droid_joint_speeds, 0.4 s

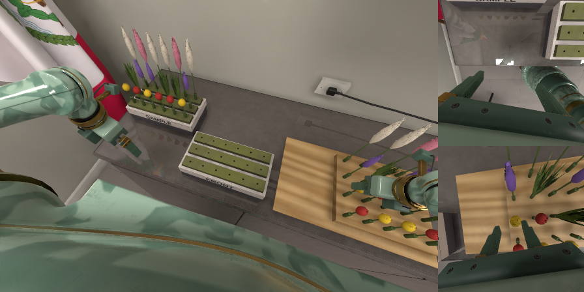R joints 86 76 -115 127 64 -63 79, 385 -334 146, 35 3 -94, 9 -100 0, 44. L joints -35 76 24 139 100 -101 59, 276 373 203, 7 -1 -100, -24 -97 0, 110. Torso joints 385. Base. Camera 113 21 640, 48 16 -86, 31 -95 0

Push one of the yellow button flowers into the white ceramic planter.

[-0.09, -0.18, -0.13, -0.26, -0.26, 0.20, 0.32, 0.60, -0.01, -0.01, 0.02, 0.01, 0.01, -0.01, 0.00, 0.00, -0.001, 0.000, 0.000, 0.000]
